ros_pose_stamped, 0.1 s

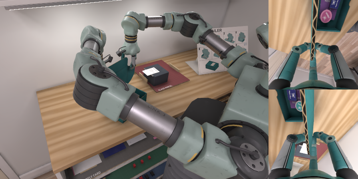R 600 -125 170, 2 0 -100, 86 -51 2, 4, tips 0 -14 147, 8 4 147, -6 5 148. L 595 115 168, 2 0 -100, -84 -54 -2, 0, tips 0 10 146, 5 -1 145, -4 -4 146. Base. Camera 117 521 650, 45 -65 -62, -81 -59 3
right_pose: {position: {x: 0.5999, y: -0.1251, z: 0.1702}, orientation: {x: 0.869, y: 0.495, z: 0.010, w: 0.007}}
right_gripper: {position: 0.0042}
right_thumb: {thumb_x: 0.0000, thumb_y: -0.0136, thumb_z: 0.1465}
right_index: {index_x: 0.0078, index_y: 0.0041, index_z: 0.1473}
right_middle: {middle_x: -0.0060, middle_y: 0.0051, middle_z: 0.1484}
left_pose: {position: {x: 0.5946, y: 0.1149, z: 0.1684}, orientation: {x: -0.877, y: 0.480, z: -0.010, w: 0.007}}
left_gripper: {position: 0.0000}
left_thumb: {thumb_x: 0.0000, thumb_y: 0.0103, thumb_z: 0.1456}
left_index: {index_x: 0.0054, index_y: -0.0011, index_z: 0.1452}
left_middle: {middle_x: -0.0045, middle_y: -0.0035, middle_z: 0.1461}
base: {forward: 0.0000, left: 0.0000, turn_left: 0.000}

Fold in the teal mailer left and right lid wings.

right_pose: {position: {x: 0.5879, y: -0.1190, z: 0.1690}, orientation: {x: 0.936, y: 0.351, z: 0.031, w: 0.010}}
right_gripper: {position: 0.0000}
right_thumb: {thumb_x: 0.0000, thumb_y: -0.0056, thumb_z: 0.1435}
right_index: {index_x: -0.0017, index_y: -0.0014, index_z: 0.1408}
right_middle: {middle_x: 0.0060, middle_y: -0.0039, middle_z: 0.1404}
left_pose: {position: {x: 0.5826, y: 0.1084, z: 0.1673}, orientation: {x: -0.942, y: 0.334, z: -0.030, w: 0.011}}
left_gripper: {position: 0.0194}
left_thumb: {thumb_x: 0.0000, thumb_y: -0.0090, thumb_z: 0.1337}
left_index: {index_x: -0.0186, index_y: 0.0106, index_z: 0.1261}
left_middle: {middle_x: 0.0198, middle_y: 0.0116, middle_z: 0.1250}
base: {forward: 0.0001, left: -0.0003, turn_left: 0.000}
